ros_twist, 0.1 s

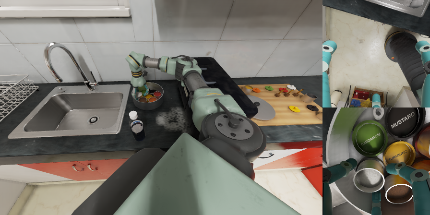R 568 -387 48, 0 1 -100, -97 25 0, 65, tips 0 -47 147, 24 15 146, -40 23 147. L 521 191 436, 0 0 -100, 0 -100 0, 142, tips 0 82 147, 71 -41 147, -71 -41 147. Base. Head -48 48. Camera 79 -60 547, 45 -50 -75, -74 -67 0

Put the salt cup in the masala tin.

right_twist: {linear: {x: 0.003, y: 0.002, z: -0.001}, angular: {x: 0.00, y: 0.00, z: 0.00}}
right_gripper: {position: 0.056}
right_thumb: {thumb_x: 0.000, thumb_y: 0.000, thumb_z: 0.000}
right_index: {index_x: 0.000, index_y: 0.000, index_z: 0.000}
right_middle: {middle_x: 0.024, middle_y: -0.026, middle_z: 0.000}
left_twist: {linear: {x: 0.000, y: 0.000, z: 0.000}, angular: {x: 0.00, y: 0.00, z: 0.00}}
left_gripper: {position: 0.142}
left_thumb: {thumb_x: 0.000, thumb_y: 0.000, thumb_z: 0.000}
left_index: {index_x: 0.000, index_y: 0.000, index_z: 0.000}
left_middle: {middle_x: 0.000, middle_y: 0.000, middle_z: 0.000}
cmd_vel: {linear: {x: 0.000, y: 0.000}, angular: {z: 0.00}}
head: {pan: 0.00, tilt: 0.00}
